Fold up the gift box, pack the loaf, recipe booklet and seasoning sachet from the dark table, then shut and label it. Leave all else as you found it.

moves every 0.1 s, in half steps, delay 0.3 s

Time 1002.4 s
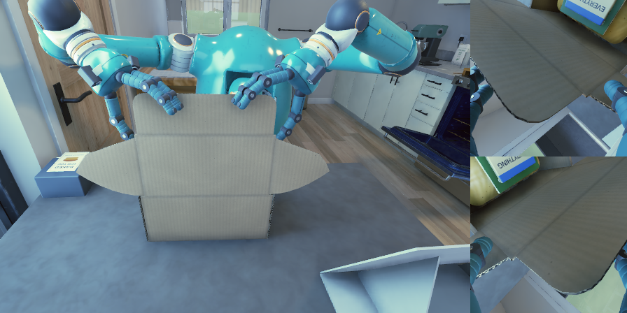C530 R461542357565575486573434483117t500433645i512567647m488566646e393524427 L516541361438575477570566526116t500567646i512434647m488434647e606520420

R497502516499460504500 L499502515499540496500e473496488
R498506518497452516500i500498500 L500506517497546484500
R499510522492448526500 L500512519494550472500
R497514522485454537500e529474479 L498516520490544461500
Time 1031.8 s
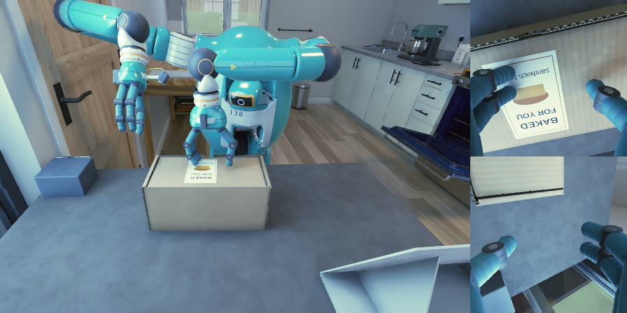C530 R441556384503586450505449414065t500458646i512540647m488541647e380502459 L487581388508600494597491479073t500547646i512458646m488458646e553522414

L498504501i500488500m500489500
L509464501i500488500m500489500
L528420501
R501498502500500500500 L561406498i500503500m500503500e554442498
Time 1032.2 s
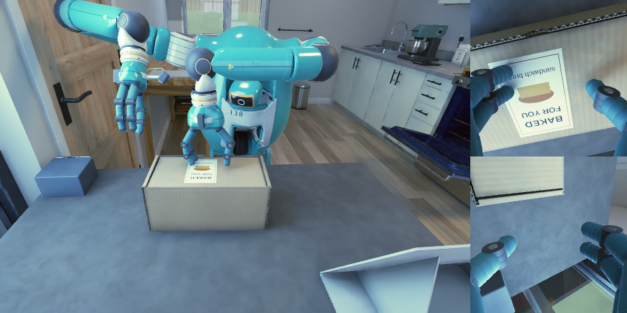C530 R441556384503586450505449414065t500458646i512540647m488541647e380502459 L486581388507600494597492479076t500547646i512455647m488454647e553522414

L593426499i500508500m500507500e586454497
L609440496m500508500e601468498
L604450495i500505500e595476505
L565472498
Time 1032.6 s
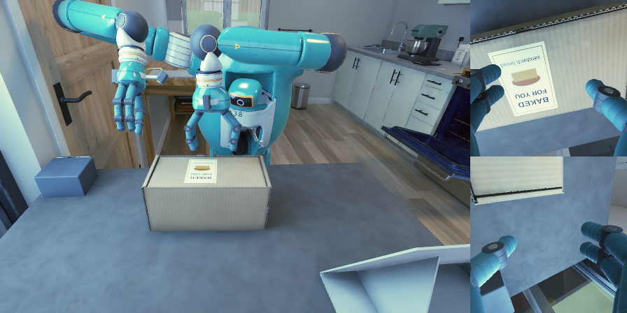C530 R441556385503586450505449414065t500458646i512540647m488541647e380502459 L495566388509599493597490479083t500547646i512447647m488447647e565512413

hold
L500502500
hold
hold
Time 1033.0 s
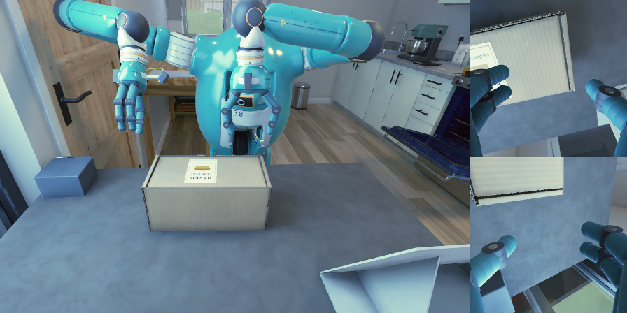C530 R441556384503586450505449414065t500458646i512540647m488541647e380502459 L513557387509599493597490480077t500547646i512453647m488453647e578509414

hold
hold
hold
hold
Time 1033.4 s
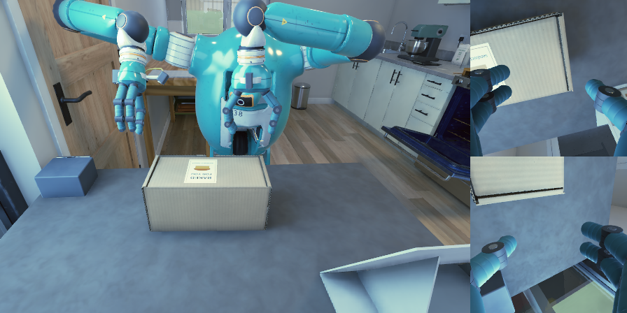C530 R441556384503586450505450414065t500458646i512540647m488541647e380502459 L513557387509599494597490480077t500547646i512453647m488454647e578509414

hold
hold
hold
hold
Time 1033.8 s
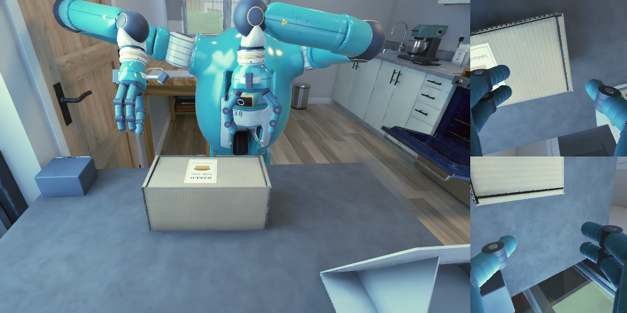C530 R441556384503586450505450414065t500458646i512540647m488541647e380502459 L513557387509599494597490480077t500547646i512453647m488454647e578509414

hold
hold
hold
hold
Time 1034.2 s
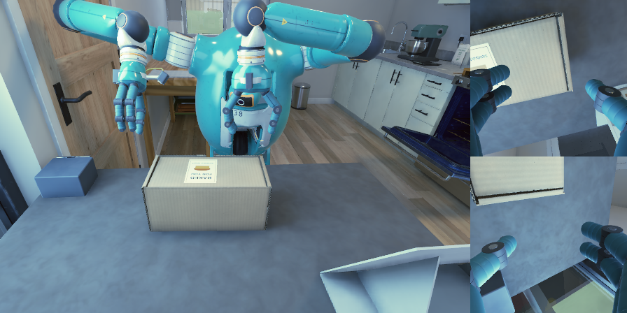C530 R441556384503586450505450414065t500458646i512540647m488541647e380502459 L513557387509599494597490480077t500547646i512453647m488454647e578509414

done
